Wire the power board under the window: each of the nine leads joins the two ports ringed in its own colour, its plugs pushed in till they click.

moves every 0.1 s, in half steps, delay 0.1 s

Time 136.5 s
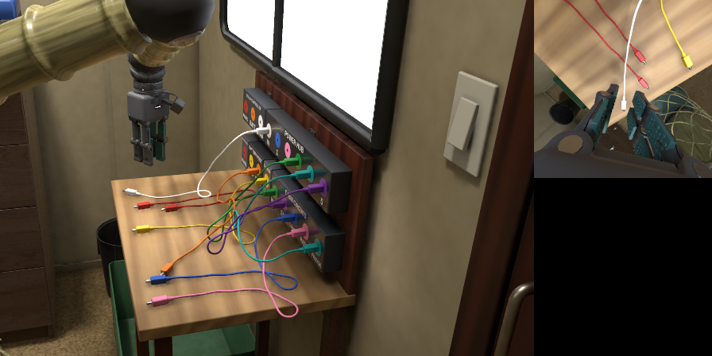C525 R435635545497600503456501410026e472534440

R486560504500482500500e513528528
R494538500
R500518500502500500500
hold
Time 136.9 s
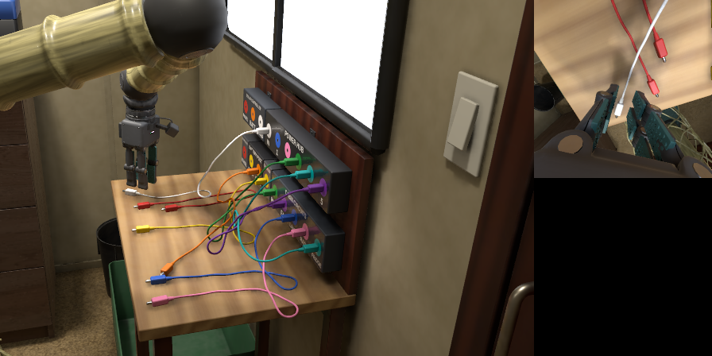C525 R432646546497600502467501406026e474538444

R500500500
hold
R498500500500500500495
R498504500
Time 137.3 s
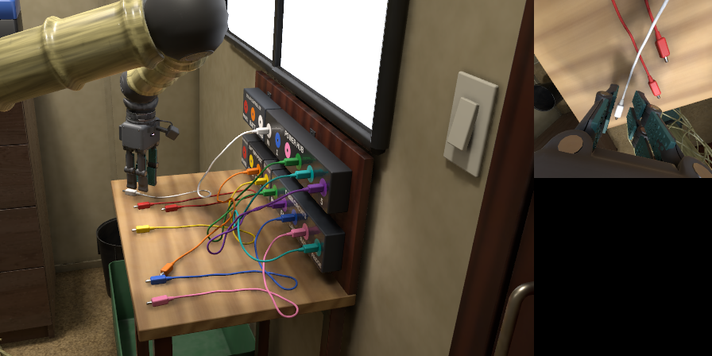C525 R432647546496600503467501406025e474538444

R496512500498500502500
R494522502
R494530502
R496526500500502500500
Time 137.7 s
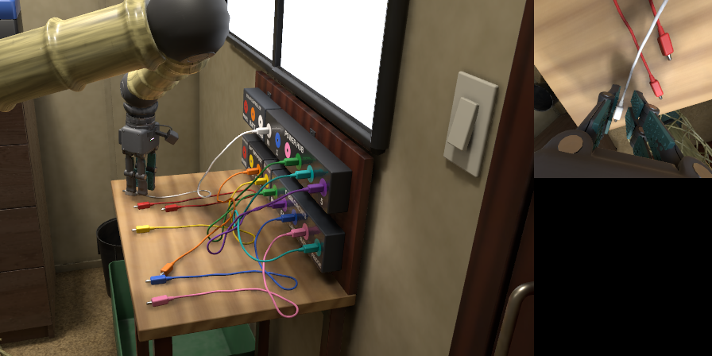C525 R432651546495600502467500406021e475540447

R498518500
R498508500
hold
hold
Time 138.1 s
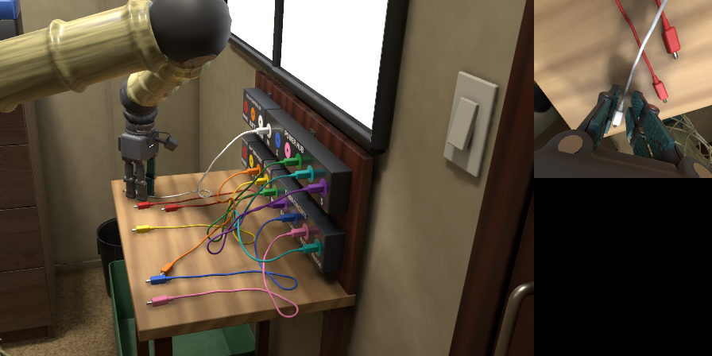C525 R431653546495600502466500406021e475541448

R500502500500500500479
hold
hold
hold
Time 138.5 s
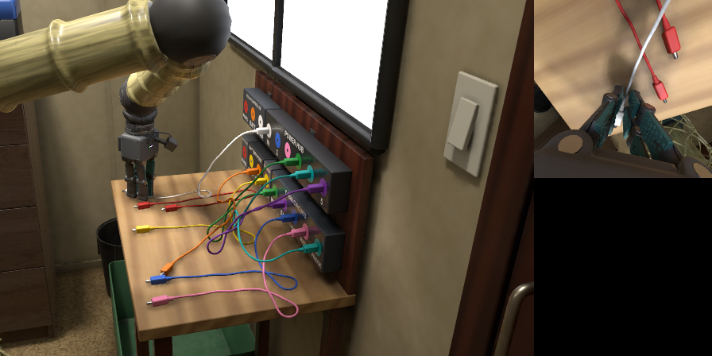C525 R431653546495600502466500406012e475541448

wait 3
R500490500e500502494
R500474500e496494490
R506450500500510500500e493480478
R516428500500526500500e487468468
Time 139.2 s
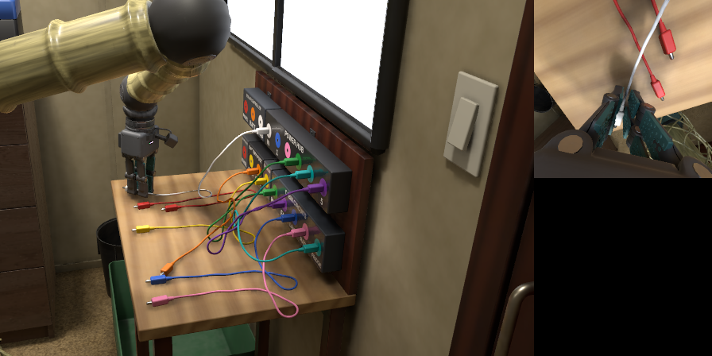C525 R432648546496600502464500407012e474539445

R534408501500550500500e481460455
R550398501500572502500e478456447
R566394502500592502500e476454447
R574396500500604500500e471452455
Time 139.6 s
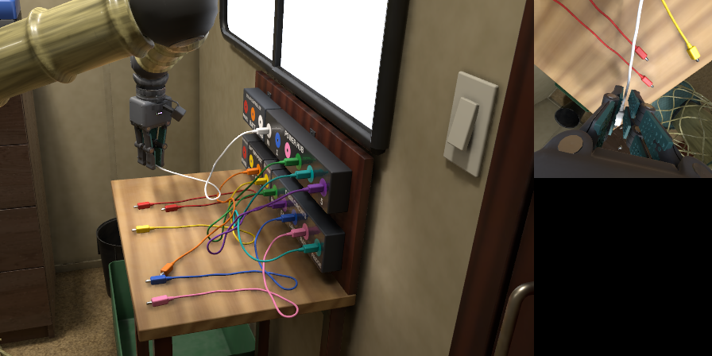C525 R442627546496600505423500436012e470530434

R576398500498610500500e471452461
R576404500500612500500e471452469
R578420500500612498500e471452481
R576442500500612498500e474456493
